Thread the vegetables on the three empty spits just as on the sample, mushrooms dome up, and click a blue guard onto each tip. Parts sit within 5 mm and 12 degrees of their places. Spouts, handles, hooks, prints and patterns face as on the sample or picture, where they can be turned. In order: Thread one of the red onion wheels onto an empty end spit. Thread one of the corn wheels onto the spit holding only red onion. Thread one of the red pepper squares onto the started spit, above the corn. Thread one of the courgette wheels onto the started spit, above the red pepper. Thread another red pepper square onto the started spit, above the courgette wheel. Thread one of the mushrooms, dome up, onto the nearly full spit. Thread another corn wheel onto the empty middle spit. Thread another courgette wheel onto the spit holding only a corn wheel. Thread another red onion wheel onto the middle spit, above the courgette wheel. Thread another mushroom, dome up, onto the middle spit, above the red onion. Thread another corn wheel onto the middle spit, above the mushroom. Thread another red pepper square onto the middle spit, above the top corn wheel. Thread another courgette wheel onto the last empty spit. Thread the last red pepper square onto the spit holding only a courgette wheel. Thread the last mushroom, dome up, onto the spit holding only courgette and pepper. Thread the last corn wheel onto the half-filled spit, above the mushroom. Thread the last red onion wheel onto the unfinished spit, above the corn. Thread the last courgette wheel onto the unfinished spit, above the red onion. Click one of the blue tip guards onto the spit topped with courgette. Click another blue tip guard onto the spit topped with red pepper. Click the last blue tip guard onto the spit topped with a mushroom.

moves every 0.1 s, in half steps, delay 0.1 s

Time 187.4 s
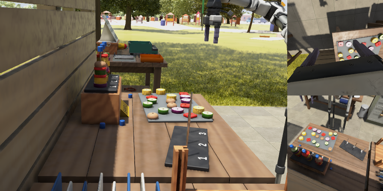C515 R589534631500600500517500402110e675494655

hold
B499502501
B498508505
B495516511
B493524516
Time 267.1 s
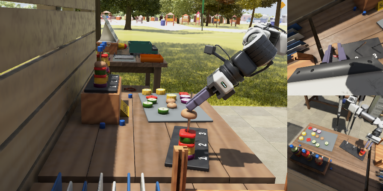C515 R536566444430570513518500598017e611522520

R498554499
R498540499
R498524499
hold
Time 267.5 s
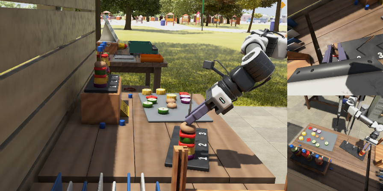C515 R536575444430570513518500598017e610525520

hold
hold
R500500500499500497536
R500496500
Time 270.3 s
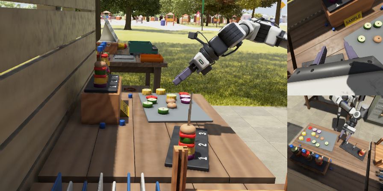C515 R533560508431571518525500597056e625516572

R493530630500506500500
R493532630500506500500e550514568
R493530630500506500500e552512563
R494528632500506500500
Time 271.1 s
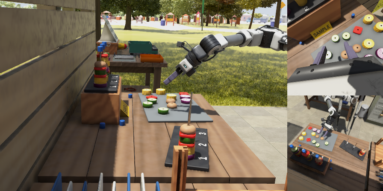C515 R530573564433571523532500595056e646524598

R495532631500506500500
R493532630500506500500e533520524
R493532630500504500500
R496534629500504500500
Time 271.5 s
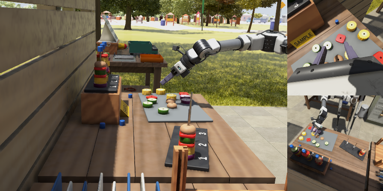C515 R528579592434571525536500593056e654530603

R495538622
R495538613502502501500
R495536589502502501500
R498534564
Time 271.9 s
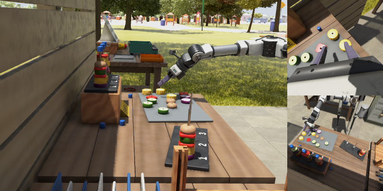C515 R527588615435571527537499593056e656537605

R498524537500502500500
R499516515
R499506502
R500502500
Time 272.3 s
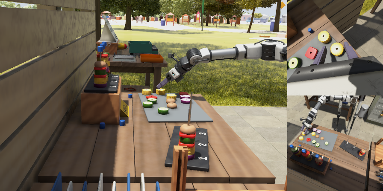C515 R527591620435571527538500592056e655539605

hold
R500500500
hold
R499504502
R501508503
R501512503
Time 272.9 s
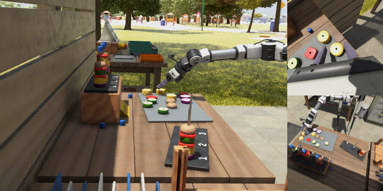C515 R527592621435571527538499592056e655540605

R499512502
R499512502
R500512500
R500510500
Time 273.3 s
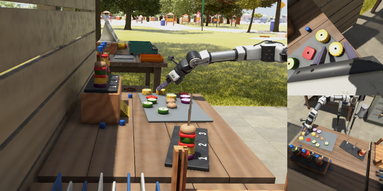C515 R527595621435571527538500592056e655541605

R500510500
R500512500
R500512500
R500512500
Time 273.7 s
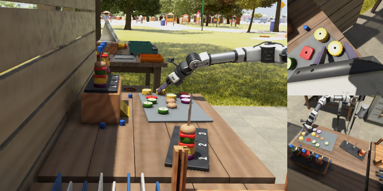C515 R527597621435571527538499592056e655542605

R500510500
R500506500
hold
R500500500500500500480
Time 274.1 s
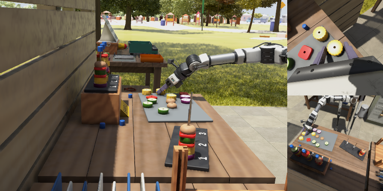C515 R527599621435571527538500592056e655543605

hold
hold
hold
hold
hold
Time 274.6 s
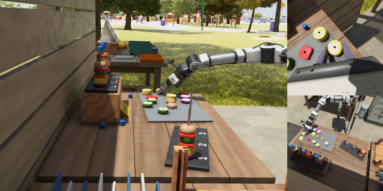C515 R527599621435571527538500592043e655543605

hold
R500500500500500500492
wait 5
R500500500500500500504
hold
hold
R500490500
R501476498
R502464496
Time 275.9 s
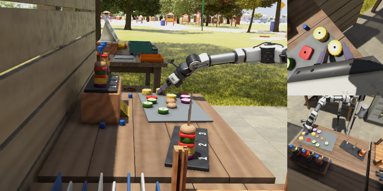C515 R527596621435571527538500592042e655542605

R501460489
R501458474
R503460457500498500500
R506462436
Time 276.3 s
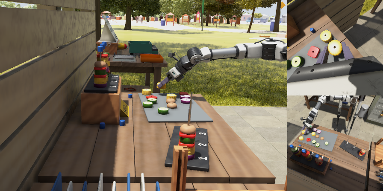C515 R527588616435571527538500593042e656537605

R506462418500498500500e504464497
R507462401500496500500
R509464389
R509466380500496500500
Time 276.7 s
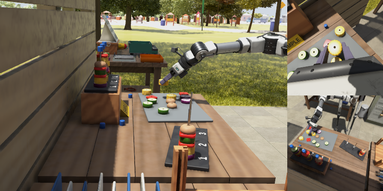C515 R529580596434571526536499593042e655530604

R508468376500494500500
R509470374498494499500
R509472374498494499500
R509472374500492500500e462472468
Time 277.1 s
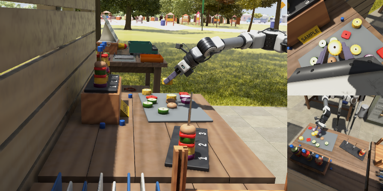C515 R531573569433571523532500595042e650525600

R510474372500492500500e459472465
R510474372500494500500e454474458
R510476372500494500500
R509474374500494500500
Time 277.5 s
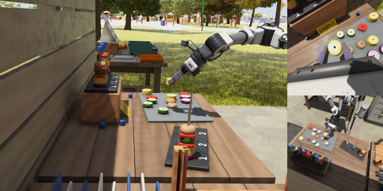C515 R534568541432571520527500596042e640520591

R509474374500494500500
R509474374500494500500
R509474374500494500500
R510474372500494500500
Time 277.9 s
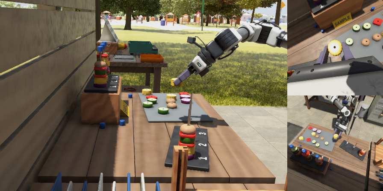C515 R536562514431571517523499597042e629516578

R510474372500494500500
R510474372500494500500
R509476374e462482409
R509482380500496500500
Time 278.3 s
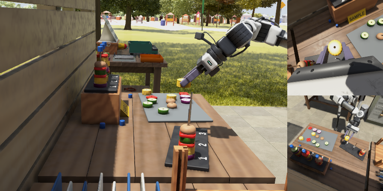C515 R538557487431571514519499598042e620513560

R508488391
R506498414
R504508440
R503514470
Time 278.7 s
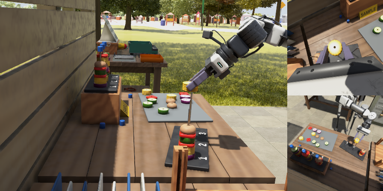C515 R540556468431571514518499598042e615513544

R501514489
R501512498
R500510500
hold
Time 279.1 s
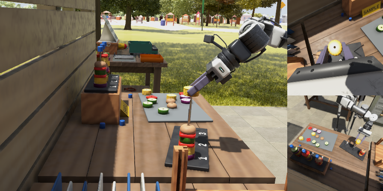C515 R540559466431571513518499598042e614514543

hold
hold
R502502501
R501506503
R501512503
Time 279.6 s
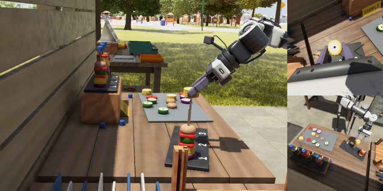C515 R540560467431571513518499598042e614515544

R502518501
R500524500
R500530500
R500552500
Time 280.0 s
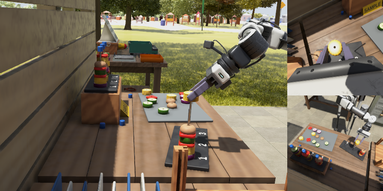C515 R540563467430570513518500598042e614516544

R500580500
R500602500
R499610502
R499608502
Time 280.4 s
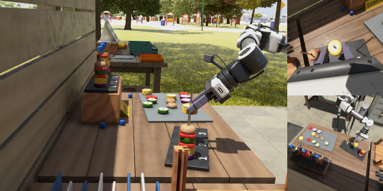C515 R540577467429569513518500598042e612523544

R499608502
R500608500
R502604501
R502586501
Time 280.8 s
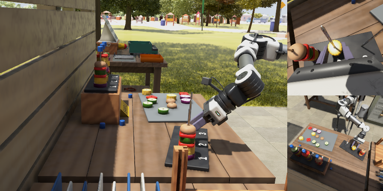C515 R540594467429569513518500598042e610532542

R500564500
R500544500
hold
hold
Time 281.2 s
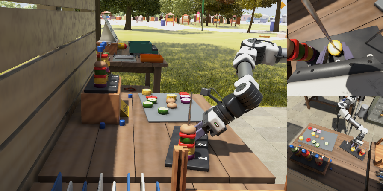C515 R540598467429569513518500598042e610535542

R502516501499500493514
R502504501
R502500501
hold
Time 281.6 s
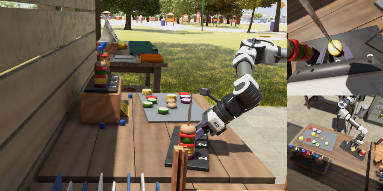C515 R540598467430570513518500598053e610535542

hold
hold
hold
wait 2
R510498498
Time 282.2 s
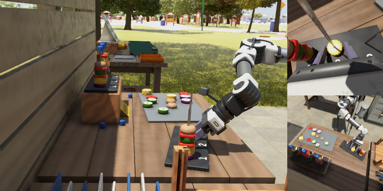C515 R540598467431571513518500598056e610534543

R524492496
R540486495e503484508
R549484499502500501497e505478513
R548484512e507476519
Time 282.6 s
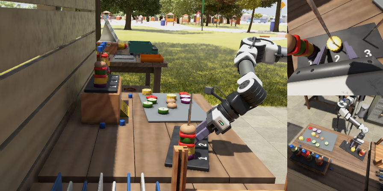C515 R547596466431571513518500598056e611532544

R543486527500500500500e510482534
R532484544
R525486559
R517488577
